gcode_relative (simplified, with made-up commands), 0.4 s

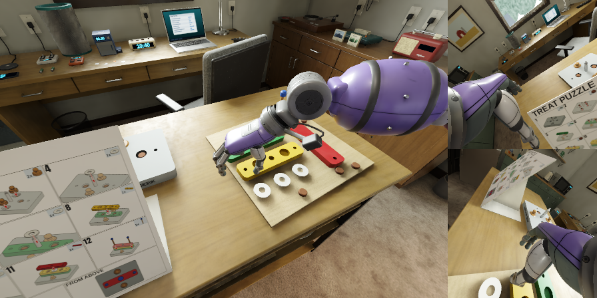R 413 -202 82, 1 0 -100, 49 87 1, 66, tips 15 6 124, 24 87 125, 6 87 125, -10 40 66. L 453 398 347, 0 0 -100, -100 0 0, 96, tips 15 12 123, 21 -106 124, 4 -106 125, -13 -107 122. Base. Head -27 45. Camera 178 -37 441, 62 -32 -71, -46 -89 0

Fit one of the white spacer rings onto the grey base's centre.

T1 G91 G1 X-42.0 Y-38.8 Z-25.2 A0.0 B0.2 C4.9 S65.5
